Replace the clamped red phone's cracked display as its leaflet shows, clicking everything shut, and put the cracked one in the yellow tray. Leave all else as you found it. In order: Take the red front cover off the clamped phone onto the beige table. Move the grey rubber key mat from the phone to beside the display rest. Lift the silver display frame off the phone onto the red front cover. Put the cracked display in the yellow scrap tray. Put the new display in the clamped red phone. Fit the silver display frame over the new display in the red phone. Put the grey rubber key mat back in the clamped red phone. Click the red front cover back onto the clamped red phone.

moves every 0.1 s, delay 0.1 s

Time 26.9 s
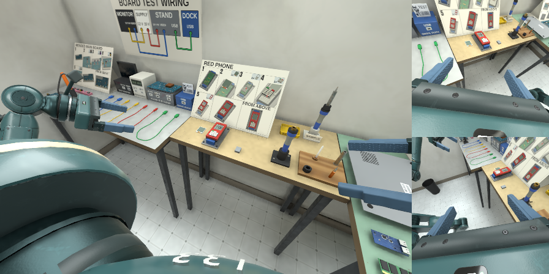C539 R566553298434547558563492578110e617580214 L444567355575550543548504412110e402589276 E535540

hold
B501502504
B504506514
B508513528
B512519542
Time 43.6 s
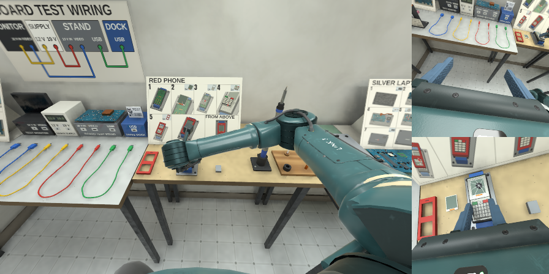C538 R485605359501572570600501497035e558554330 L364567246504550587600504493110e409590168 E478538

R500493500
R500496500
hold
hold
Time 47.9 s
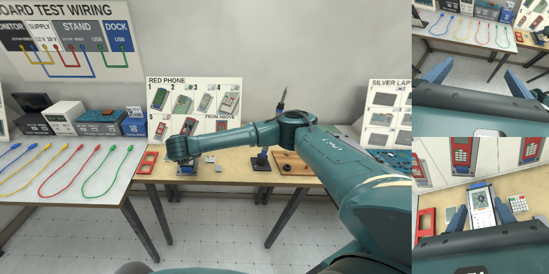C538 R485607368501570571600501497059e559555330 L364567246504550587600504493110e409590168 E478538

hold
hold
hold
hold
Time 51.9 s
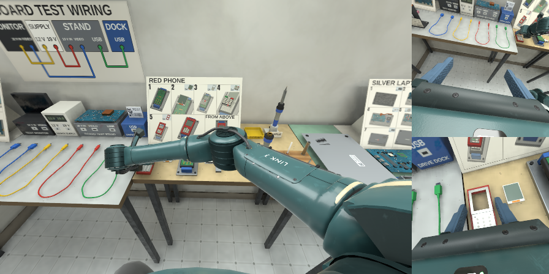C538 R444611365502570571600501497059e517558320 L364567246504550587600504493110e409590168 E478538

R515476503498500500500
R527482505496500501500
R537492507495500500500
R542498508494500500500
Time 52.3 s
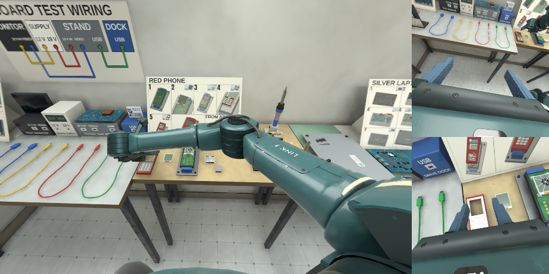C538 R451603367501573569600501498048e525554324 L364567246504550587600504493110e409590168 E478538

R544501508494500500500
R545501508494500500500
R543501508494500500500
R538501507494501500500
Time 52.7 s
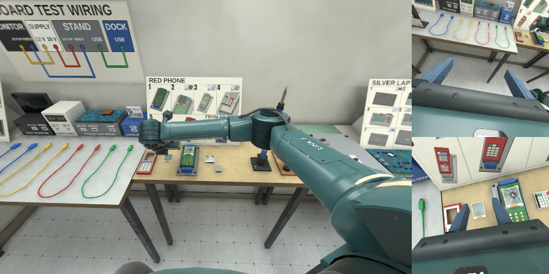C538 R472602370500579562600501498048e548553330 L364567246504550587600504493110e409590168 E478538

R533501506495501500500
R523500504497500500500
R515500503498500499500
R507500502
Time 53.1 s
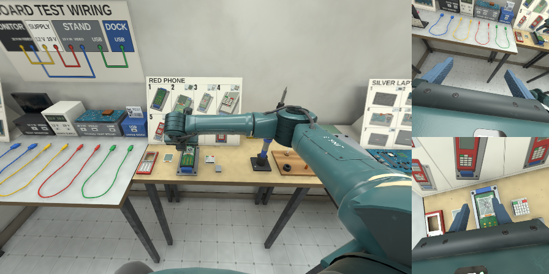C538 R484603373500582557600501498048e559553330 L364567246504550587600504493110e409590168 E478538

R502500501
hold
hold
R500507501
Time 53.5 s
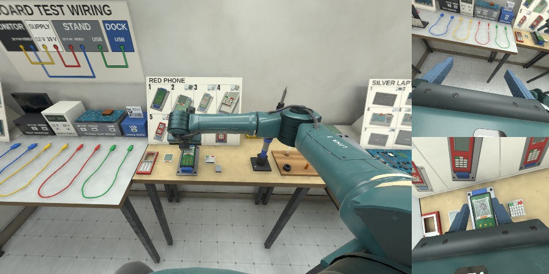C538 R485603373501583556600500497048e559553330 L364567246504550587600504493110e409590168 E478538

R500512501
R500513500
R500509500
R500505500
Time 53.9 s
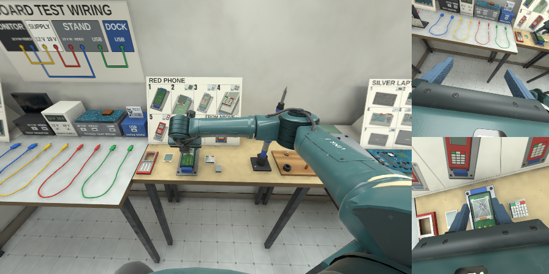C538 R485607373501583556600500497048e559555330 L364567246504550587600504493110e409590168 E478538

hold
hold
R500500500500500501481
hold
R500500500
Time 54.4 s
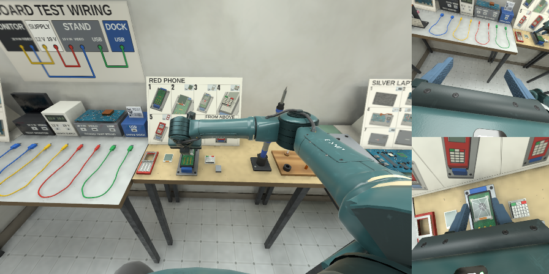C538 R485608373501583556600501497047e559555330 L364567246504550587600504493110e409590168 E478538

hold
hold
hold
R500500500500500500492
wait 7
R500496500
R500493500
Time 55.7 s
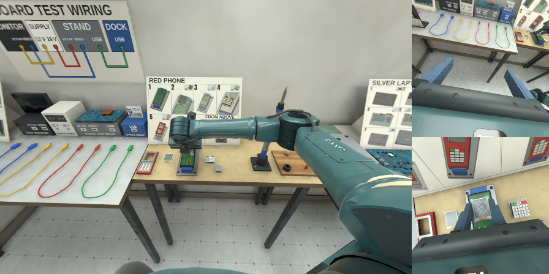C538 R485608373501583556600501497035e559555330 L364567246504550587600504493110e409590168 E478538

R500491500
R500493500
R500496500
hold
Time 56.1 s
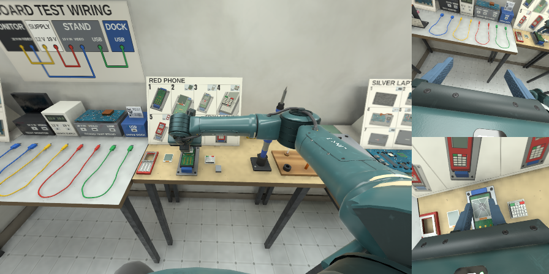C538 R485605373500583556600501497035e559554330 L364567246504550587600504493110e409590168 E478538

hold
R506494501e506492501
R515488502e513489501
R527484504
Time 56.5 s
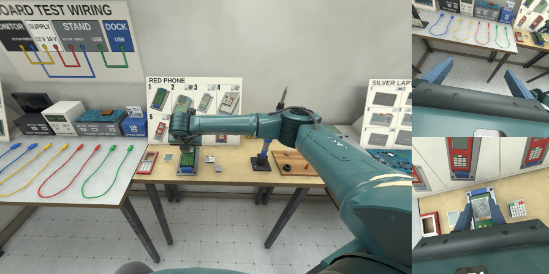C538 R487603374501583556600501497035e562551330 L364567246504550587600504493110e409590168 E478538

R536483505
R542482506
R543482506
R544482506
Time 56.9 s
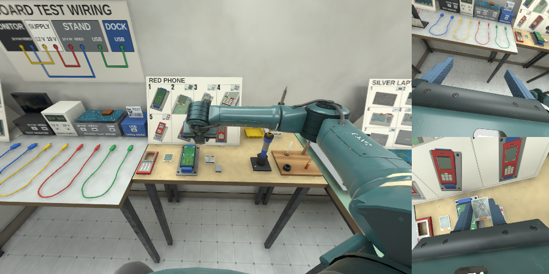C538 R503595376500583556600501497035e578547327 L364567246504550587600504493110e409590168 E478538

R544483506
R543483506
R543482507
R543483507
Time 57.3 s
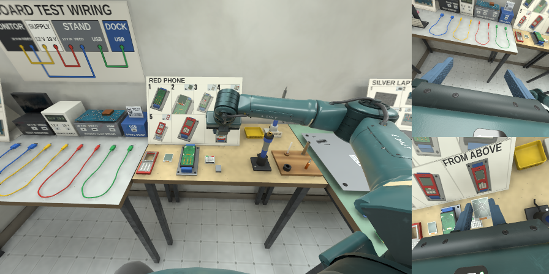C538 R519588378500583556600501497035e591544323 L364567246504550587600504493110e409590168 E478538

R544484509
R542489515
R540493522e518493486
R536500529
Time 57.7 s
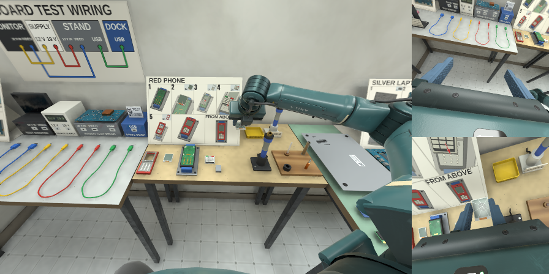C538 R538582382500583556600501497035e603542314 L364567246504550587600504493110e409590168 E478538

R531505534
R527510537
R524512539
R522514538
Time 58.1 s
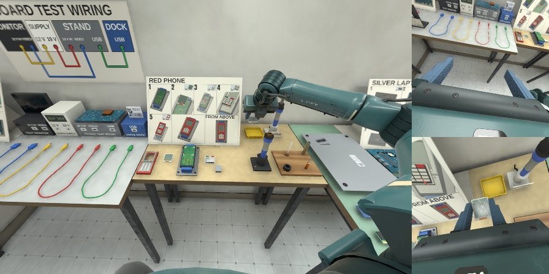C538 R552584397500583556600501497035e605541313 L364567246504550587600504493110e409590168 E478538

R520517535
R515525526
R509534517
R504537508
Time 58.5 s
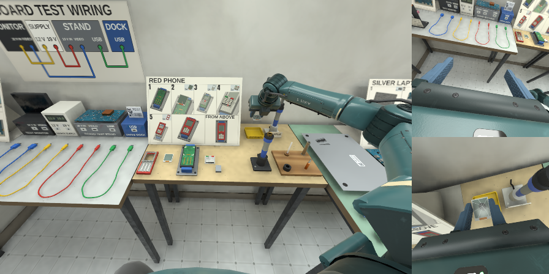C538 R561593412500583556600501497035e599546317 L364567246504550587600504493110e409590168 E478538

R501535502
R500527500
R499517500
R499508499
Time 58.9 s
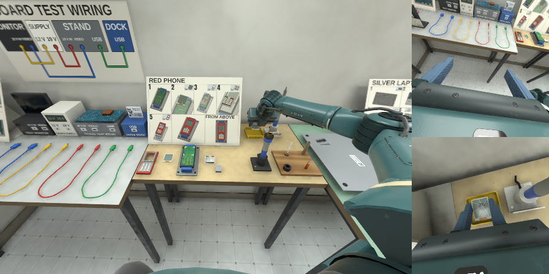C538 R562607413501583556600501497035e598550317 L364567246504550587600504493110e409590168 E478538

hold
hold
hold
R501506501500498500500
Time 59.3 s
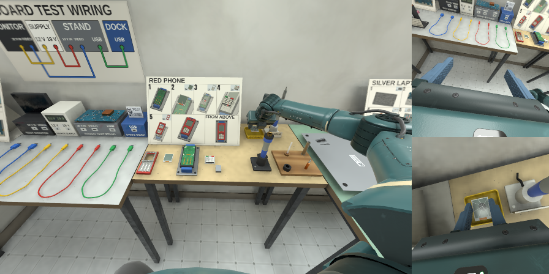C538 R562608413501583556600501497035e598550317 L364567246504550587600504493110e409590168 E478538

R502512502500497500500
R502514501
R501513500
R500510500
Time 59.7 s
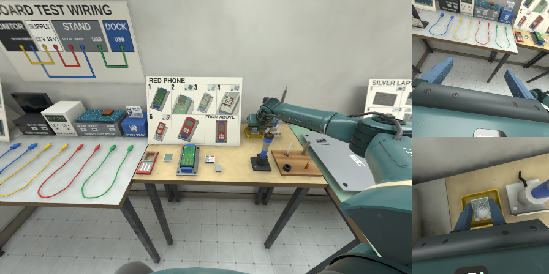C538 R562613414499583556600501500035e597552317 L364567246504550587600504493110e409590168 E478538

R500508500500500500514
R500503500500500500512
hold
hold
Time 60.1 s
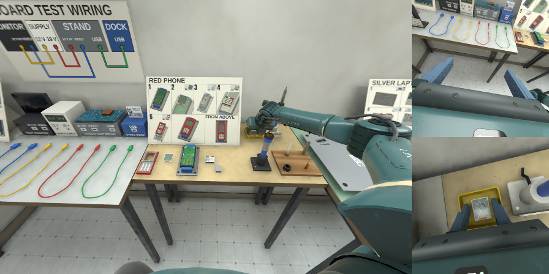C538 R562615414499583556600501500047e597553318 L364567246504550587600504493110e409590168 E478538

R500500500
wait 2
R500490500e502493500
R500479500
R500466499
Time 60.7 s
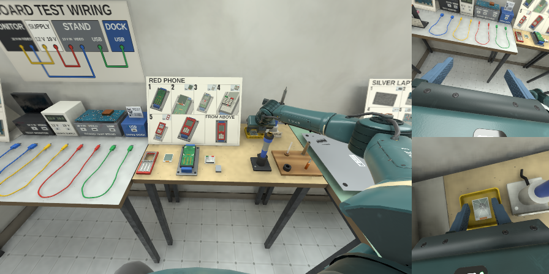C538 R562611414499583556600501500047e598550317 L364567246504550587600504493110e409590168 E478538

R498459497
R493460489
R486467478
R480477468
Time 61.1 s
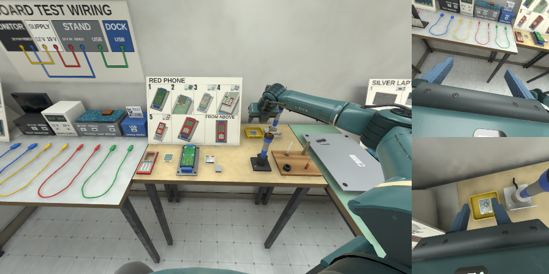C538 R560596410499583556600501500047e601546316 L364567246504550587600504493110e409590168 E478538

R476484462
R475488460
R474489461499500500505
R468492463e501495500
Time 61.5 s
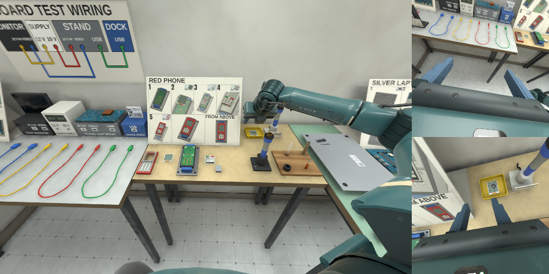C538 R549588392499583556600501500048e606543312 L364567246504550587600504493110e409590168 E478538

R463495468500500500500
R458500475501500500497
R455504482501500500500
R453508488501500500500
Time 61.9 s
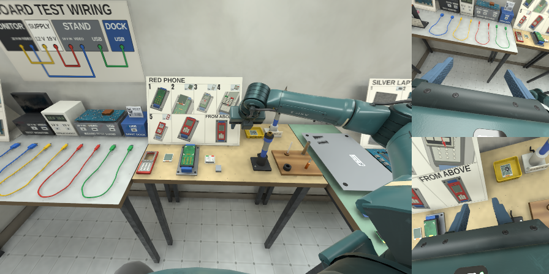C538 R532587380499582558600501500049e600543317 L364567246504550587600504493110e409590168 E478538

R451511491502500500500
R452511493
R452510494502500500500e459504519
R452510494502500500500
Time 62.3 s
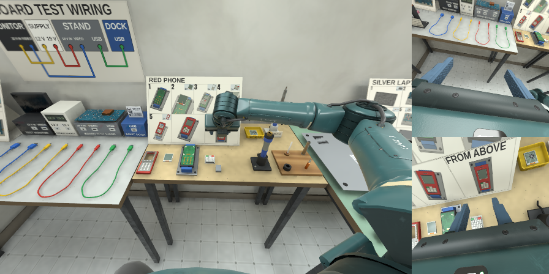C538 R513591377499581559600501500049e588546324 L364567246504550586600504493110e409590168 E478538

R452510494502500500500
R452511494502500500500
R452511494502500500500
R452511493502500500500
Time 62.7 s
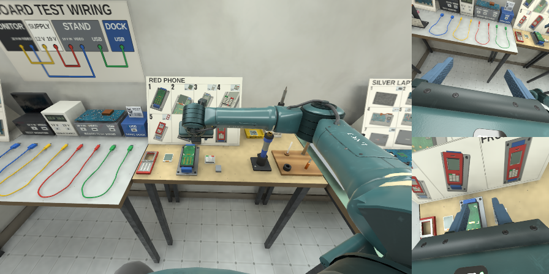C538 R490596374500579562600501499049e564550330 L364567246504550586600504493110e409590168 E478538

R452510493502500500500
R453511494502500500500
R455513494502500500500
R465519495
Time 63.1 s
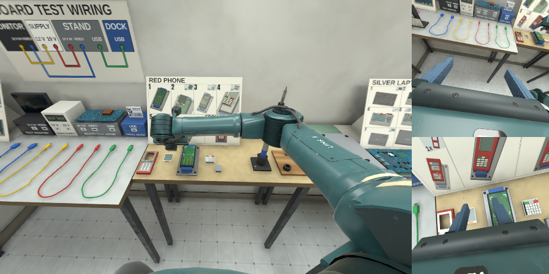C538 R470602372501577564600500499049e544554330 L364567246504550586600504493110e409590168 E478538

R477523497501500501500
R489522499
R496517499
hold
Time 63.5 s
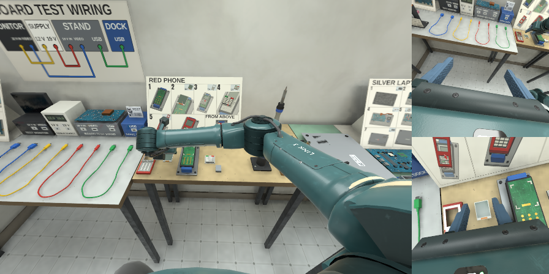C538 R463610371500577564600501498049e537557328 L364567246504550586600504493110e409590168 E478538

R500502500
hold
hold
R500506501
R500512501501500500500
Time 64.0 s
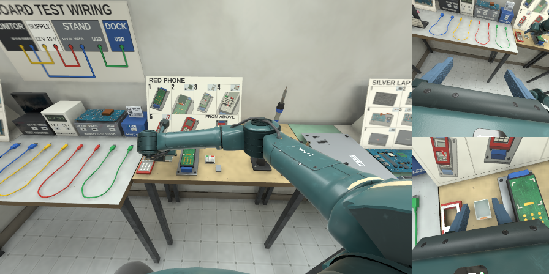C538 R463612371500576564600501499049e537559327 L364567246504550587600504493110e409590168 E478538

R500513500
R500509499
R500505500
hold
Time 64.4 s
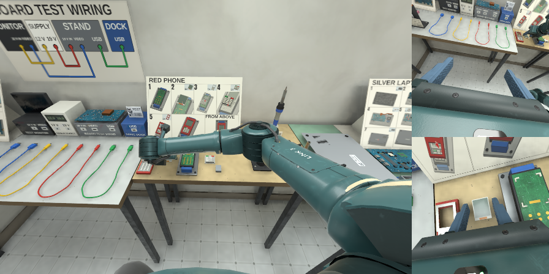C538 R463616371500576565600501499049e537561326 L364567246504550587600504493110e409590168 E478538

hold
R501500500500500500481
hold
R500500500
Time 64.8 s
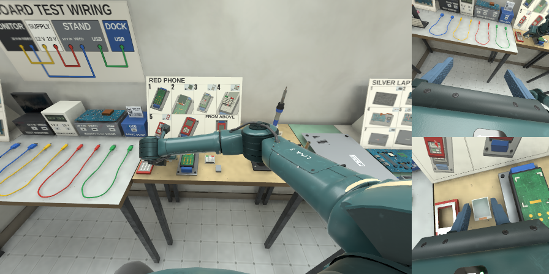C538 R463616371500576565600501499039e537561326 L364567246504550587600504493110e409590168 E478538

hold
hold
R500500500500500500492
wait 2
R500491500
R501481500e502487504
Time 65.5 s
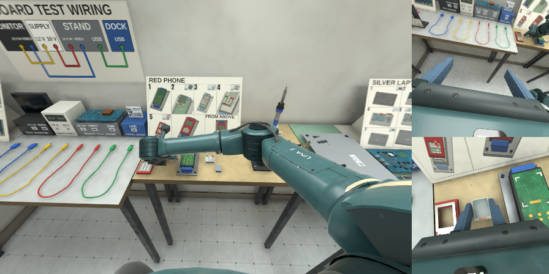C538 R463616371500576565600501499035e537561326 L364567246504550587600504493110e409590168 E478538

R505471501
R511469501
R524476503
R535487504500501500500
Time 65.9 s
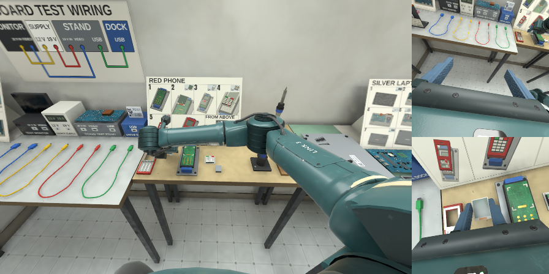C538 R467604371500576565600501499035e543554329 L364567246504550587600504493110e409590168 E478538

R540495505
R537500504500501500500
R527505503
R516509502
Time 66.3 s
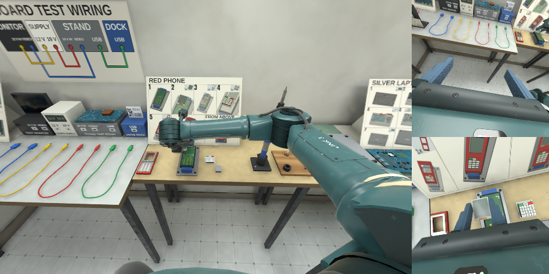C538 R483602373500576565600501498035e558554330 L364567246504550587600504493110e409590168 E478538

R507511501
R502510500
R500506500
hold
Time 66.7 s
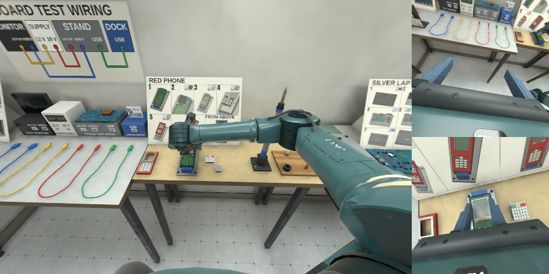C538 R485606374501576565600501498035e559555330 L364567246504550587600504493110e409590168 E478538

hold
hold
R500501500
R500503499500501500500
R500504499
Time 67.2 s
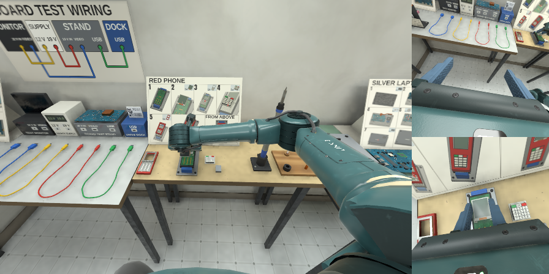C538 R485607373501576565600501497035e559555330 L364567246504550587600504493110e409590168 E478538

hold
R500501500
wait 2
R500500500500500500514
hold
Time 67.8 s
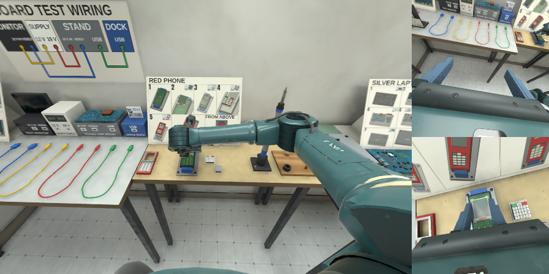C538 R485608373501576565600501497035e559556330 L364567246504550587600504493110e409590168 E478538

hold
hold
hold
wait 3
R499493500
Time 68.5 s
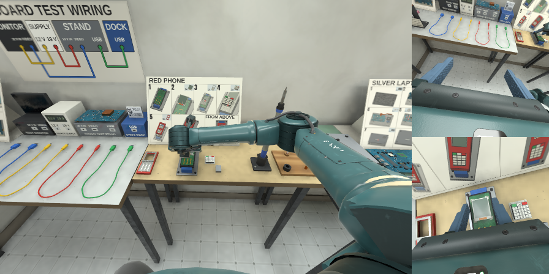C538 R485608373501576565600501497049e559556330 L364567246504550587600504493110e409590168 E478538

R496487500500500500510
R486486498
R475490495501500499500
R465495493502500499500
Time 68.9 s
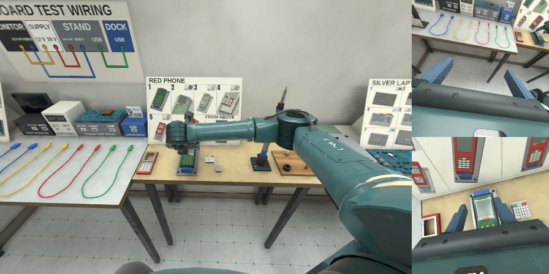C538 R481603373501576565600501497059e553554330 L364567246504550587600504493110e409590168 E478538

R459499492503500500500
R456500492503500500500e456499494
R456500492503500500500
R455499492
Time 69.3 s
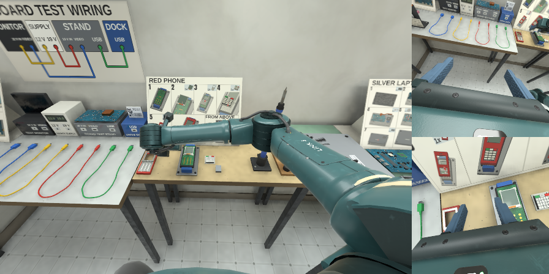C538 R466603370502573568600500497059e540555329 L364567246504550586600504493110e409590168 E478538

R457501491502500500500
R465506493502499500500
R474513495502499500500
R486514497
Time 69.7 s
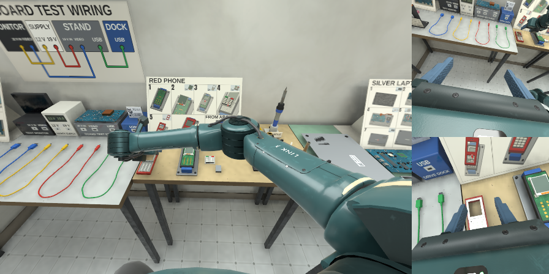C538 R448604366502571570600500497059e522555323 L364568246504550586600504493110e409590168 E478538

R494512498e493501496
R499507500
hold
hold
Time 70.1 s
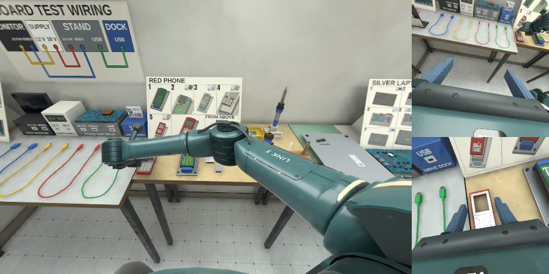C538 R444608365502571571600500497059e517556320 L364567246504550586600504493110e409590168 E478538

R500506501
R500512501501500501500
R500512500
R500509500500500500500
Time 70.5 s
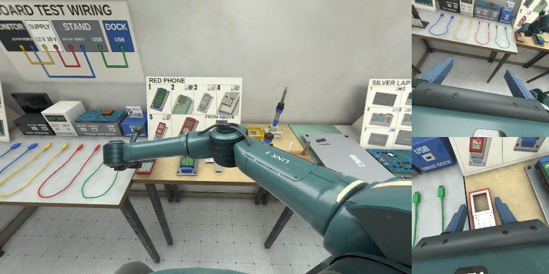C538 R444612366501570571600501497059e517558319 L364567246504550587600504493110e409590168 E478538

R500505500
hold
hold
R500500500500500500478
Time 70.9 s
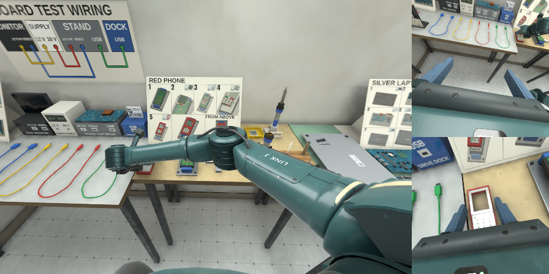C538 R444613366501570571600501497059e517559319 L364567246504550587600504493110e409590168 E478538

hold
hold
hold
hold
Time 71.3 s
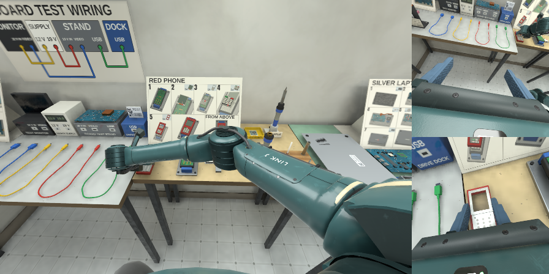C538 R444613366501570571600501497045e517559319 L364567246504550587600504493110e409590168 E478538

hold
hold
R500499500500500500490
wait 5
R500492500
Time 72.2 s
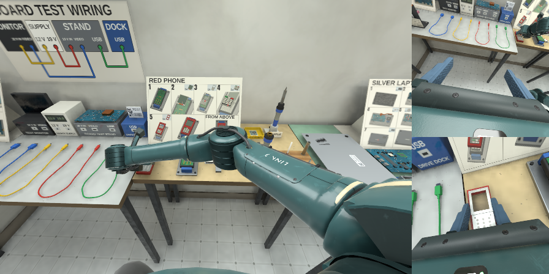C538 R444613366501570571600501497044e517559319 L364567246504550587600504493110e409590168 E478538

R501483500
R506475501
R514473501
R526479502
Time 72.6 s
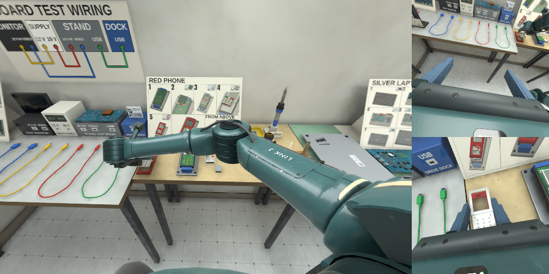C538 R447604366501570571600501497044e521554322 L364567246504550587600504493110e409590168 E478538

R536490503
R543497504
R546500503
R547501503
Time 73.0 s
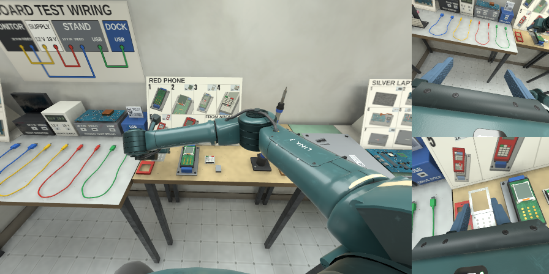C538 R464601367501570571600501497044e539553329 L364567246504550587600504493110e409590168 E478538

R546501503
R541502503
R534503503
R523507502
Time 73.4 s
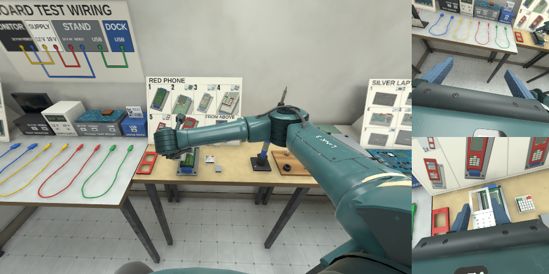C538 R480601368501570571600501497044e553552331 L364567246504550587600504493110e409590168 E478538

R512510501
R505511500
R501509500
R500505500
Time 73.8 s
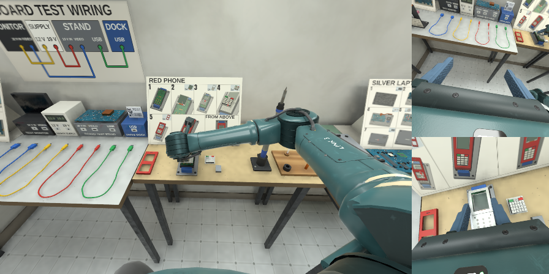C538 R485605369501570571600501497044e559554330 L364567246504550587600504493110e409590168 E478538

hold
hold
R500503500e500496501
R500505500e500499500
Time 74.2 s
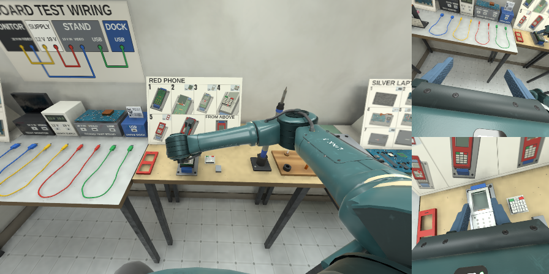C538 R485606369501570571600501497044e559554330 L364567246504550587600504493110e409590168 E478538

R500505500e500501500
R500505500499500500500e499501500
Re499501500
R500504500
